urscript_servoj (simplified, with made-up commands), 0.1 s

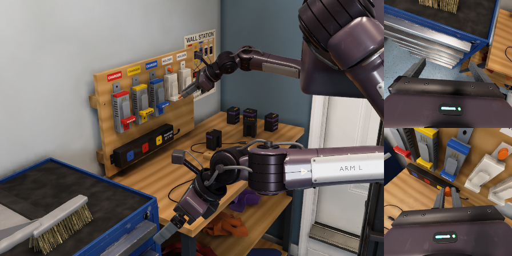R joints -1 32 13 95 -38 -32 22, 598 -399 285, 80 5 -60, 25 -94 25, 16. L joints -42 3 22 129 -31 -42 22, 364 302 218, 65 -1 -76, 0 -100 1, 110. Torso joints 945. Base. Camera 68 941 719, 33 -87 -37, -94 -34 -3
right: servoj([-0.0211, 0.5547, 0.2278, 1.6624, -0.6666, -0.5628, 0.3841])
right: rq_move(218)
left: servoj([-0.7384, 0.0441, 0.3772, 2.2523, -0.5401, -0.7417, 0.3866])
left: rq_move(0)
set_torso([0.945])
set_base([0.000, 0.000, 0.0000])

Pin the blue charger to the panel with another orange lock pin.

right: servoj([-0.0328, 0.4967, 0.2288, 1.7077, -0.5068, -0.5287, 0.3477])
right: rq_move(254)
set_base([0.000, 0.000, 0.0003])
